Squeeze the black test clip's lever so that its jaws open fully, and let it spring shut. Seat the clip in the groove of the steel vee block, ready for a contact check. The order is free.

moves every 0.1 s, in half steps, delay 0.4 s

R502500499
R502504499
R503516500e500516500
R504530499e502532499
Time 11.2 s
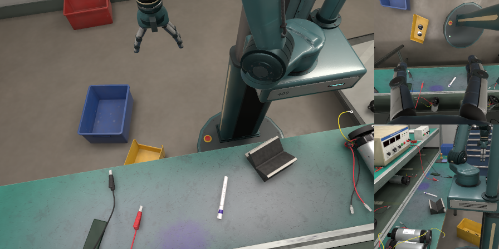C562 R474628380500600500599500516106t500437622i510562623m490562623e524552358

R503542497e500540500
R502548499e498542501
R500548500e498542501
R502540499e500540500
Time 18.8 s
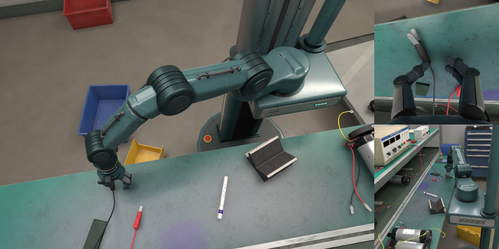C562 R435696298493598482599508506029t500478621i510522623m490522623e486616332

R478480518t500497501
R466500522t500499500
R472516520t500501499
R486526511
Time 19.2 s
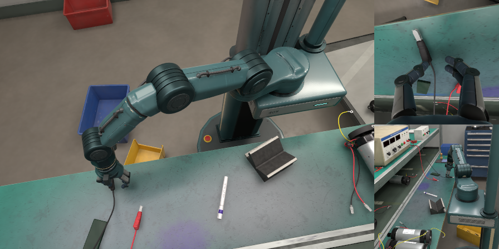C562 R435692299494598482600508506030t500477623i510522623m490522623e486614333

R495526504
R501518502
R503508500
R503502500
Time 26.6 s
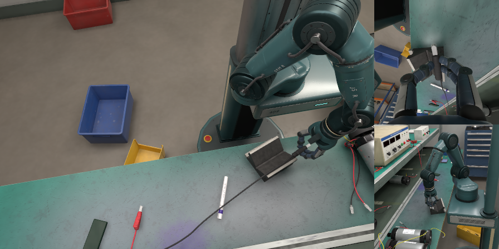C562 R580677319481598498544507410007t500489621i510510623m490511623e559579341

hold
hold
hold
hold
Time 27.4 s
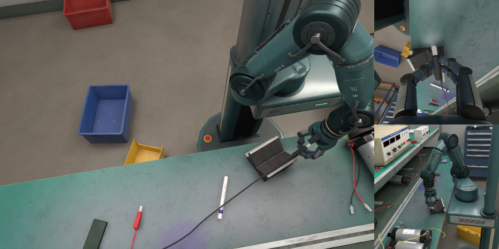C562 R580677319481598498544507410007t500489621i510510623m490511623e559579341

R475500497500500497500
R454502494501502494500
R436504490499502493500
R423506488498502491500
R419510488498502491500e453502528
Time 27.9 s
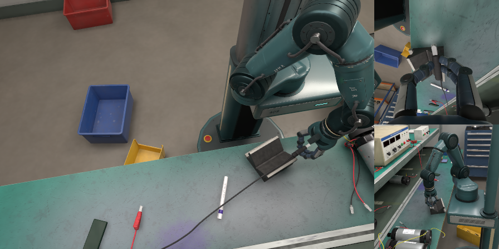C562 R579677319481598498544507410007t500489621i510510623m490511623e558579341

R439526495499502493500e476514514
R466542502
R490544503
R504538502
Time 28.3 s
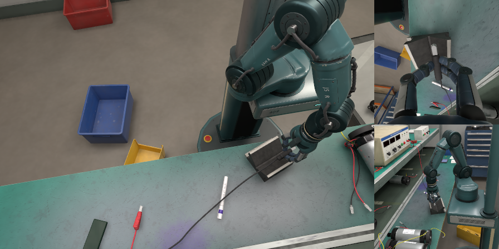C562 R566678317487599498543504410007t500489621i510510623m490511623e549577344

R507528502
R504518502
R503510503
R501502502499500498500
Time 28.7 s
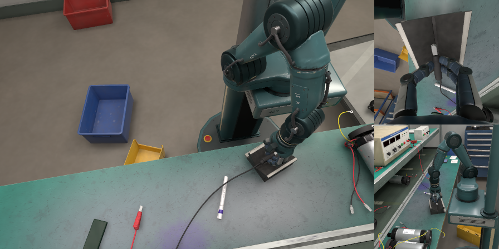C562 R557686317490599498542503410007t500489621i510510623m490511623e548581343

Rt500514494i500486493
hold
Rt500511496i500489495m500490496
Rt500504499i500496499m500497499
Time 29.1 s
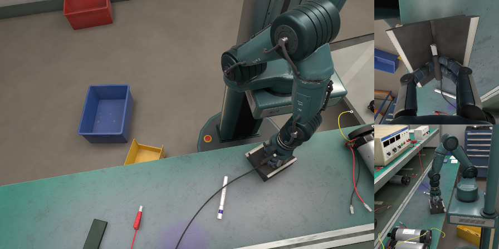C562 R558691317490599498542502409007t500489621i510510623m490511623e550583340

R500500500t500499500i500501500m500501500
R500498500t500498500i500502500m500502500
R500494500t500496500i500504500m500503500
R500488500t500495500i500505500m500503500
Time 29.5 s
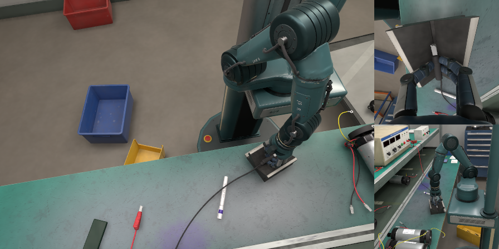C562 R558691317491600498542502409007t500489621i510510623m490511623e550583340

R500480500t500490500i500510500m500509499
R501468502i500508500m500507500
R500456500
R500446500m500502500
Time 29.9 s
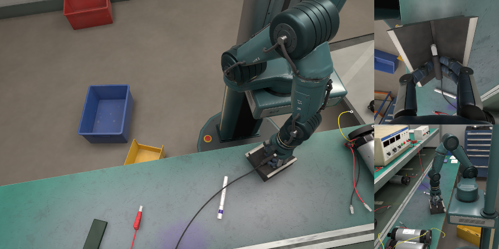C562 R559690317491600498542502409012t500487622i510513623m490514624e550582341

R500438500
R500440500
R500446500
R500460500
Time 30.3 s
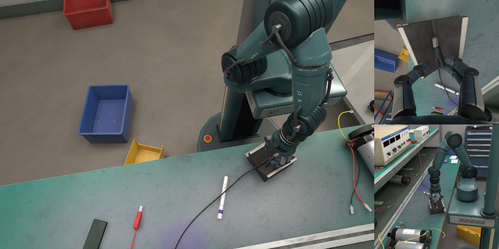C562 R559683317491600497542502409029t500478622i510521623m490521623e546579346

R500474500
R502488499
hold
R500500500
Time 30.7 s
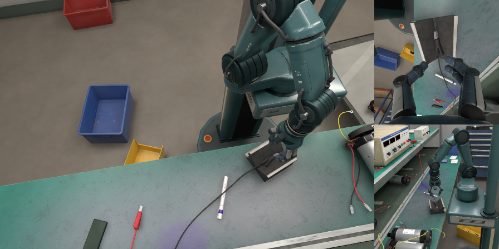C562 R559670317491600497543502410031t500477622i510522623m490522623e540575355

hold
hold
hold
hold
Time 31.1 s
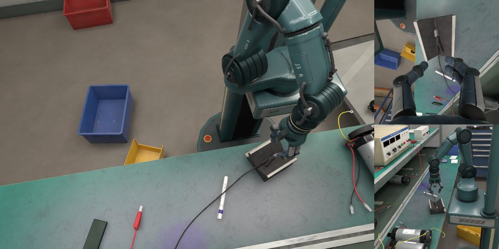C562 R559666317491600498542502409031t500477622i510522623m490522623e539575357

hold
hold
hold
hold
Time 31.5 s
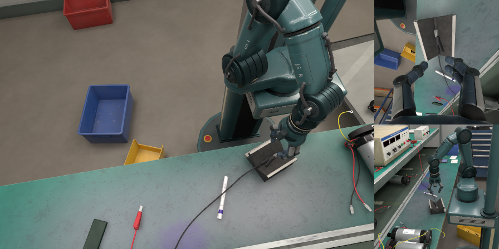C562 R559666317491600498542502409031t500477622i510522623m490522623e539575357

hold
hold
hold
hold
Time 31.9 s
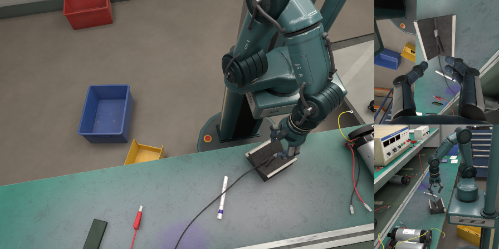C562 R559666317491600498542502409031t500477622i510522623m490522623e539575357

done
